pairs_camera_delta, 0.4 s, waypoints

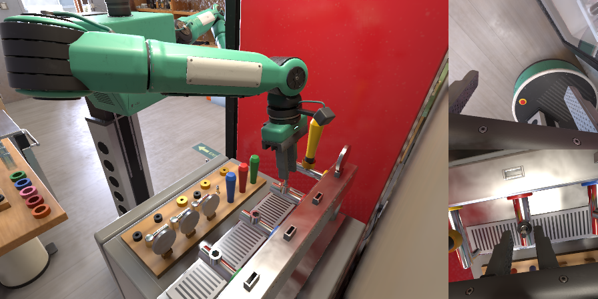R 143 46 561, 16 89 42, -67 41 -62, 26. L 58 -181 1373, 1 84 54, 2 54 -84, 110. Base. Camera 1431, -1 -84 -55

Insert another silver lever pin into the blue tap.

R: position x=-29 y=-37 z=+34 rotation rx=-0.1 ry=-0.6 rz=+0.0 | L: position x=+0 y=+0 z=-1 rotation rx=+0.1 ry=+0.7 rz=+0.4 | base forward=+1 left=-1 turn_left=+0.0
